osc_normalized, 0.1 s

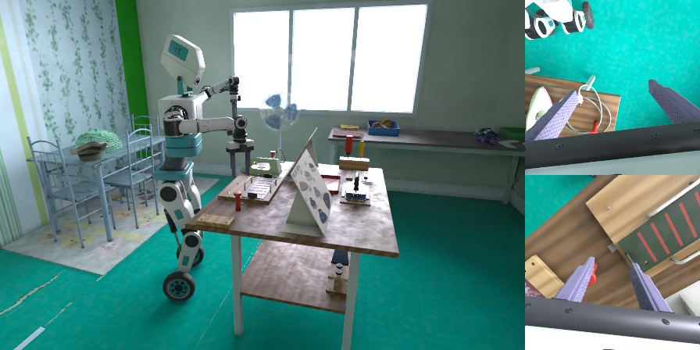R 406 -455 161, 0 1 -100, 87 49 0, 65. L 334 361 310, 0 0 -100, 0 100 0, 128. Base. Camera 479 -2008 679, 2 95 -32, 100 -2 0

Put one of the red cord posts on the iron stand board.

[-0.024, -0.120, 0.002, -0.002, -0.005, 0.129, -0.01, 0.000, 0.000, 0.000, 0.000, 0.000, 0.000, -1.00, 0.000, 0.000, 0.000]
